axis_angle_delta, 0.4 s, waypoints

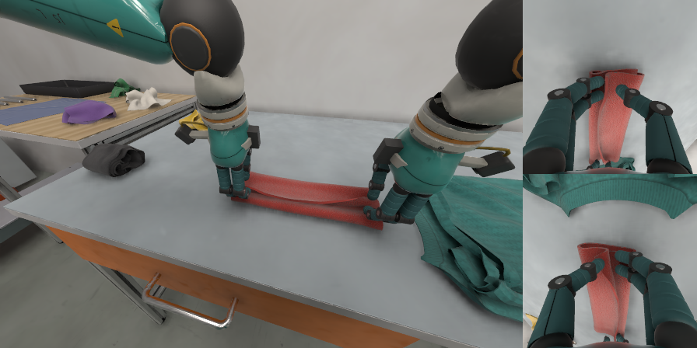R 454 -117 195, 29 1 -96, -96 -3 -29, 14, tips 0 -16 145, 12 15 146, -12 15 146. L 449 125 196, 30 1 -95, 95 5 30, 16, tips 0 17 145, 12 -16 147, -12 -16 147. Base. Head 14 35. Camera 193 22 410, 79 20 -58, 25 -97 0

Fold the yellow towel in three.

right position: -0.4 0.1 -0.1; rotation: 0.05 1.00 0.00 4.0; gripper: 1.6; thumb: 0.0 -0.1 0.0; index: 0.0 0.1 0.0; middle: 0.0 0.1 0.0
left position: -0.4 0.1 -0.1; rotation: -0.01 1.00 -0.07 3.9; thumb: 0.0 0.0 0.1; index: 0.0 -0.1 -0.1; middle: 0.0 -0.1 -0.1
head: 0.1 0.1
